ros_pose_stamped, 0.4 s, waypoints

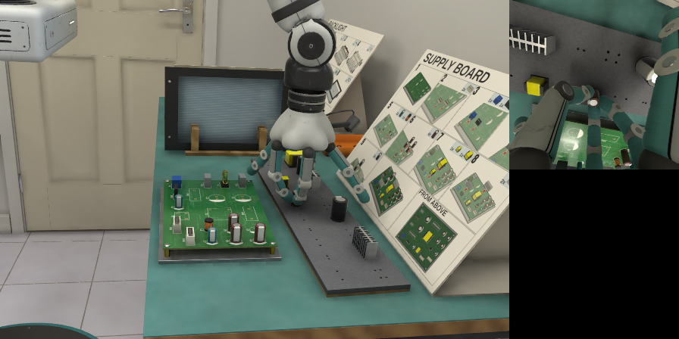R 582 -170 34, 0 0 -100, -60 -80 0, 10, tips 0 -14 146, 107 -35 134, 8 10 146, -7 10 146, -104 -34 137. Base. Camera 366 -926 376, 17 92 -36, 99 -16 7
pose: {position: {x: 0.5818, y: -0.1696, z: 0.0344}, orientation: {x: 0.948, y: -0.319, z: -0.001, w: 0.001}}
gripper: {position: 0.0098}
thumb: {thumb_x: 0.0000, thumb_y: -0.0137, thumb_z: 0.1462}
index: {index_x: 0.1070, index_y: -0.0349, index_z: 0.1341}
middle: {middle_x: 0.0076, middle_y: 0.0100, middle_z: 0.1465}
ring: {ring_x: -0.0072, ring_y: 0.0102, ring_z: 0.1464}
little: {little_x: -0.1045, little_y: -0.0337, little_z: 0.1366}
base: {forward: 0.0000, left: 0.0000, turn_left: 0.000}

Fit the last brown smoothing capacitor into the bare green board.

pose: {position: {x: 0.5747, y: -0.1779, z: 0.0617}, orientation: {x: 0.970, y: -0.243, z: -0.001, w: 0.002}}
gripper: {position: 0.0000}
thumb: {thumb_x: 0.0000, thumb_y: 0.0023, thumb_z: 0.1362}
index: {index_x: 0.0976, index_y: -0.0318, index_z: 0.1409}
middle: {middle_x: -0.0013, middle_y: -0.0015, middle_z: 0.1374}
ring: {ring_x: 0.0009, ring_y: -0.0028, ring_z: 0.1374}
little: {little_x: -0.1003, little_y: -0.0324, little_z: 0.1396}
